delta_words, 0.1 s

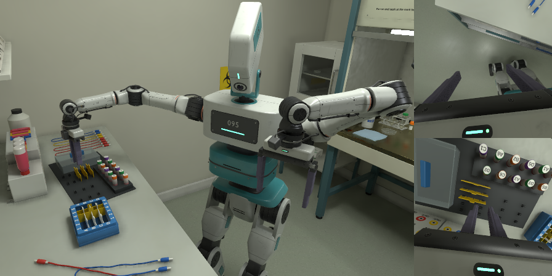R -588 667 1217, 0 100 -1, 72 -1 -70, 28. L 227 501 729, 0 100 0, -83 0 56, 128. Base. Camera 781, 1 41 91, 100 -2 0

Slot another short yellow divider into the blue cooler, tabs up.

R left 18 down 9 away 21 tipaway 1 cw 5 L right 0 B500500500
